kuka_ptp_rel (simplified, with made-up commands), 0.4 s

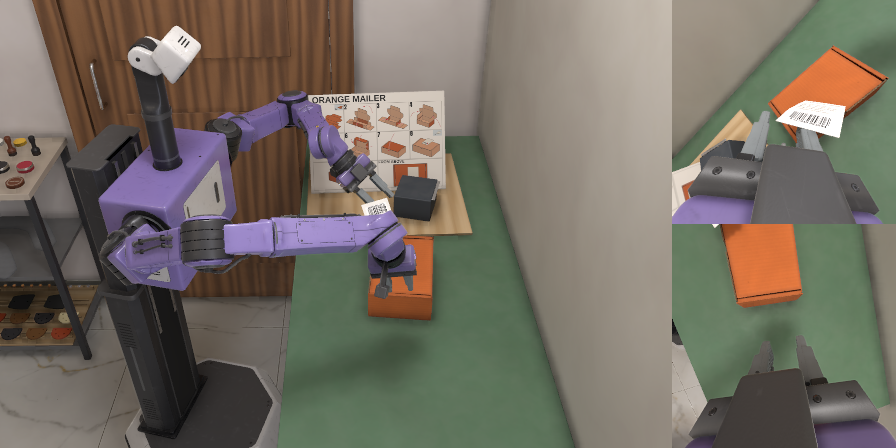R joints 126 21 46 71 -12 -72 -54, 622 -95 1005, 11 36 -93, 97 15 18, 35. L joints 72 71 117 135 -103 -84 42, 519 208 1005, 74 -13 -66, -53 -71 -46, 40. Torso joints 687. Base. Camera 804 -1181 2000, -23 77 -60, 96 26 -3

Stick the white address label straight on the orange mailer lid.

R: PTP_REL {A1 -0.64, A2 -3.93, A3 -0.49, A4 -1.21, A5 -2.39, A6 4.09, A7 0.96}
R: GRIP(27.4)
L: PTP_REL {A1 -1.74, A2 -13.23, A3 -5.73, A4 -0.55, A5 -10.68, A6 -23.28, A7 28.95}
